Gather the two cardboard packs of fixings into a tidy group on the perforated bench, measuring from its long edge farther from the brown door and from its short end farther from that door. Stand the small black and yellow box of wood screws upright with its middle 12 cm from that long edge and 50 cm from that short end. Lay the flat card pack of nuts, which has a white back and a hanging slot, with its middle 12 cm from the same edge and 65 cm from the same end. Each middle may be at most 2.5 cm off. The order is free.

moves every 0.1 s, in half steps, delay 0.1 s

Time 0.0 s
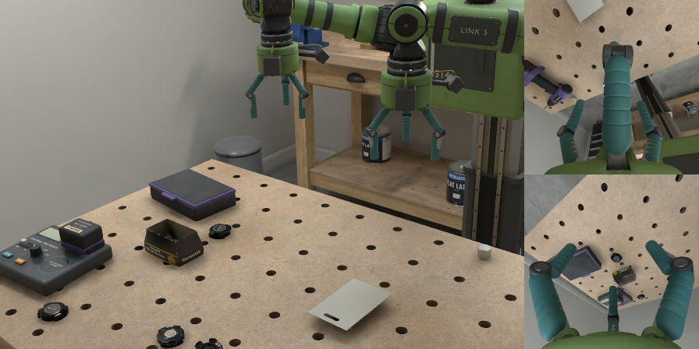C524 R503612578500600500572500431102e499567647 L555613517500600500427500569102e623566505

hold
R496502498499504499500
R490504495497508500500
R478506490493518498500
R465510485489526497496
R453514483486536496500
R446516479483540496500
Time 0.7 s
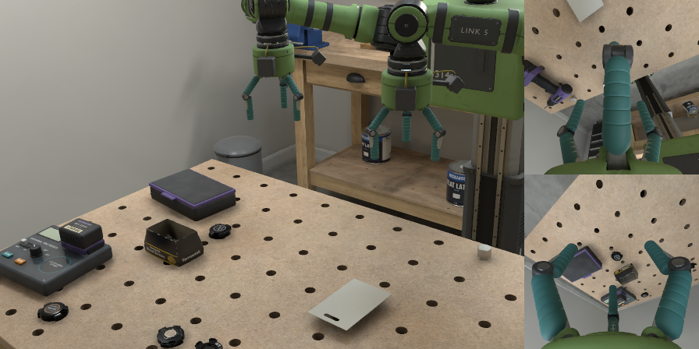C524 R500613577501600497567497425098e498568648 L555613517500600500427500569102e623566505

R442516477482544495500
R442516477482544495497
R440516476482546495500
R442516477482546495500
R442516477480546496500
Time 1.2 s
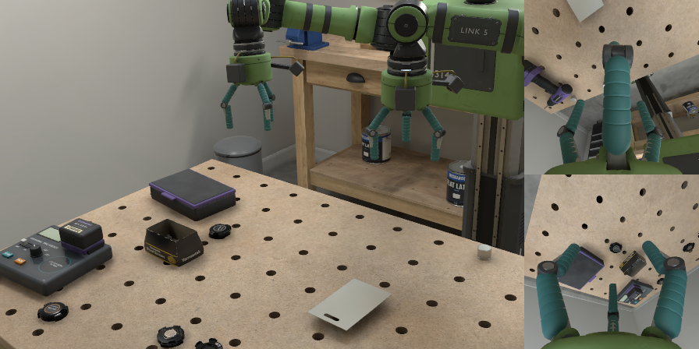C524 R488616572502599484541485410095e498571650 L555613517500600500427500569102e623566505

R442516477480544496500
R440516476482544498500
R440516476483544496496
R440516476483544496500
R442516477482544495496e500504500
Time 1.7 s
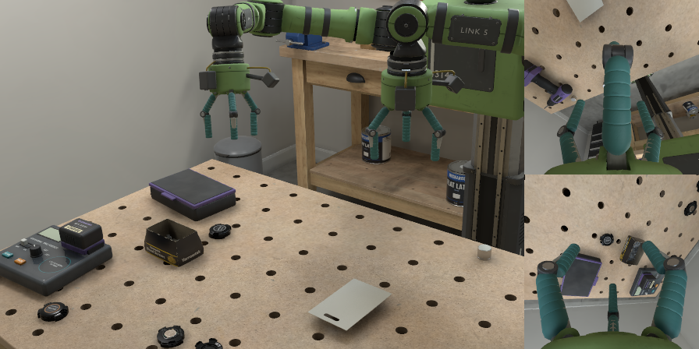C524 R476619568498596472509472404093e497574650 L555613517500600500427500569102e623566505

R442514477480544496500e499508499
R440514479480546496500e497510494
R439516477480546496500e498512491
R439516477482546495500
R439518477482544495500
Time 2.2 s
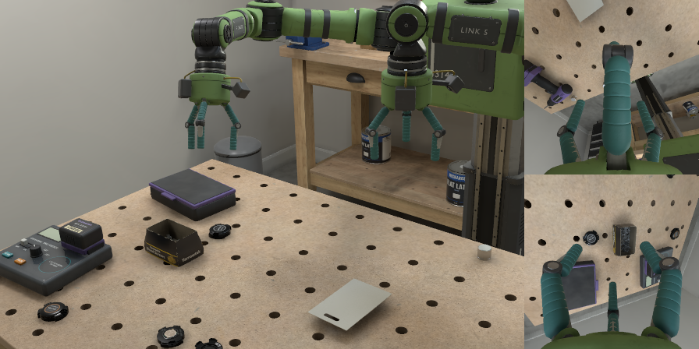C524 R464623563490592461478460411089e497576649 L555613517500600500427500569102e623566505

R440516479482544495496
R440518479482544498500
R440518479482546498495
R443520479482546498500
R443522479482546495500
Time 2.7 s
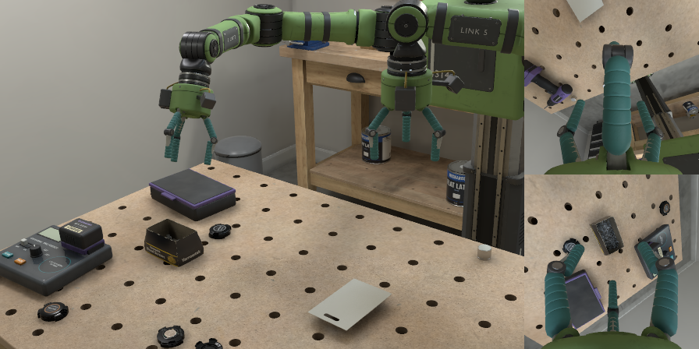C524 R451626558480587454450451429084e496579645 L555613517500600500427500569102e623566505

R443524479482544495500
R442526480482544495500
R444528480480544496497
R446532482482546498500
R449534482482546498500
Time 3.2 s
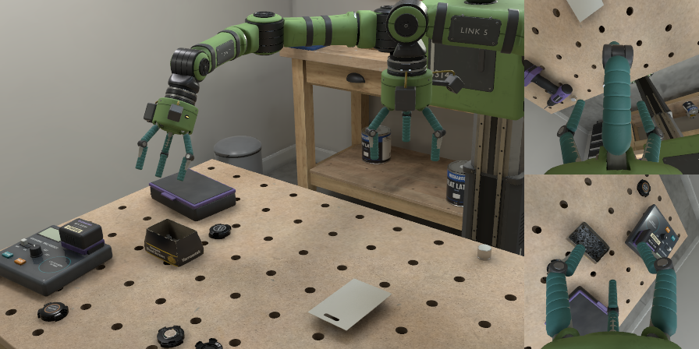C524 R439631554468582452429446456081e497582639 L555613517500600500427500569102e623566505

R450538483483546496500
R455542486482544495500
R462548488482544495500
R471548491483540496500
R478544493486536496500
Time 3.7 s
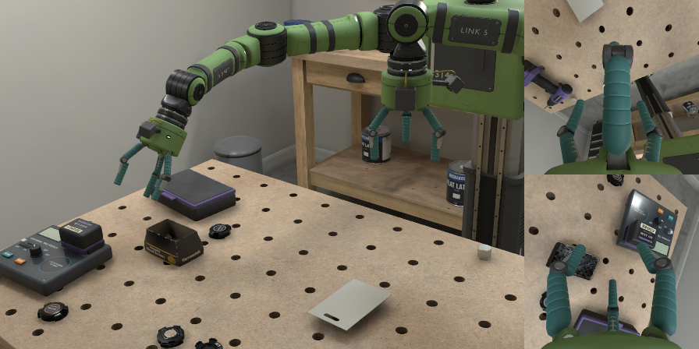C524 R429639550455577455417445488081e498587631 L555613517500600500427500569102e623566505

R488536495489528499500
R493528498492520500500
R499516499494512500500
hold
hold
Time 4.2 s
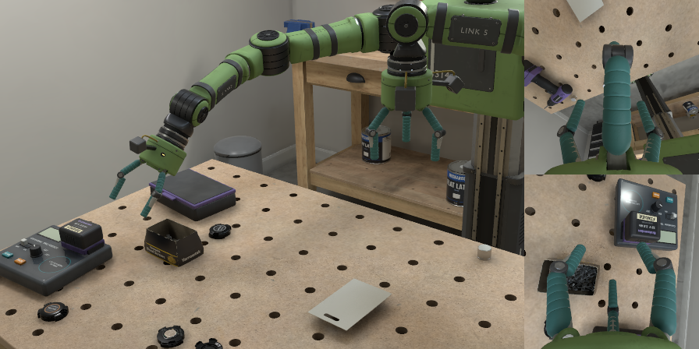C524 R426647549448574458416446509081e499591627 L555613517500600500427500569102e623566505

hold
R500504500
R499514499
R497530497
R497552497
R496570496
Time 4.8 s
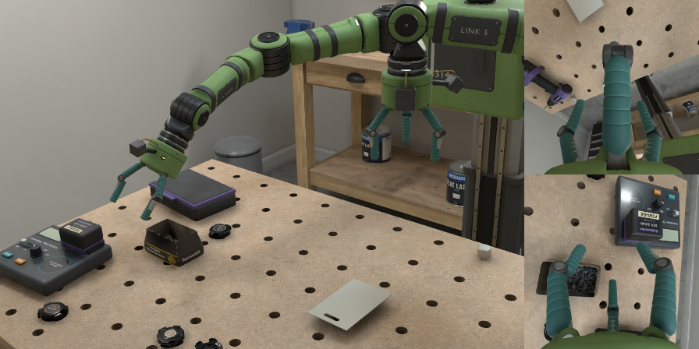C524 R426649549447574458416446510081e499592626 L555613517500600500427500569102e623566505

R497570497
R499554499
R506530497
R517512498
R532504493501498499500
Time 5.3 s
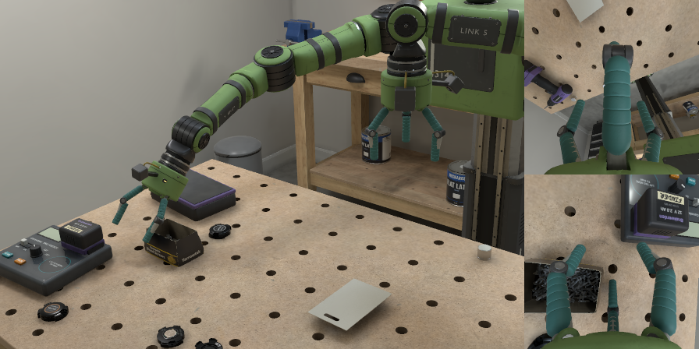C524 R426660549447574458416446510081e501599622 L554614517500600500427500569102e623566505

R546500485
R562500473506496495500
R583502458509494489500e499476487
R598504441514492485500
R607504436515492484500
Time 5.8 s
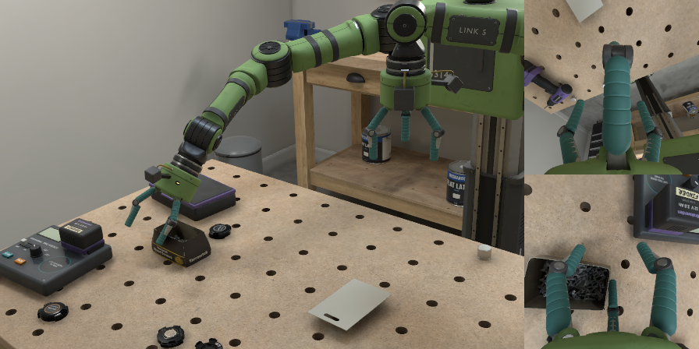C524 R434661546449576459415447508082e500597625 L554613517500600500427500569102e623566505

R614504441516492482500
R616502455515492481500
R619502479515492481500
R622502501515492481500
R619504522516492482500
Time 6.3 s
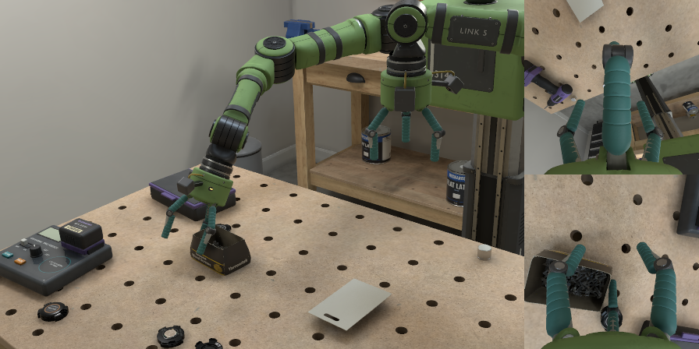C524 R453662536459584465410456499082e502593619 L554614517500600500427500569102e623566505

R616506539516492482500
R609506552516494482500
R604506562515494484500
R604506568512496486500
R601504570508496490500e486480550
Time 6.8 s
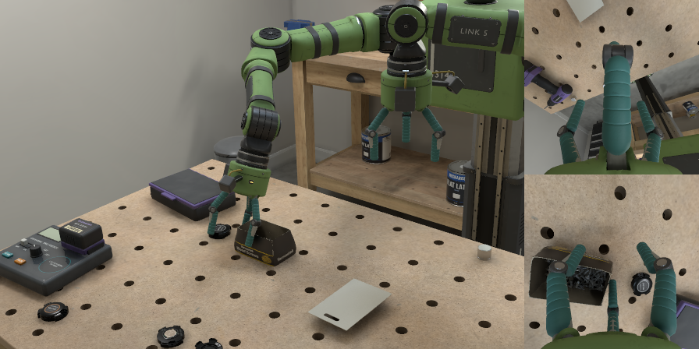C524 R476662542470591472406467491082e499589625 L554614517500600500427500569102e623566505

R601504570e489484548
R598502570
R596504567
R589502563
R578502554
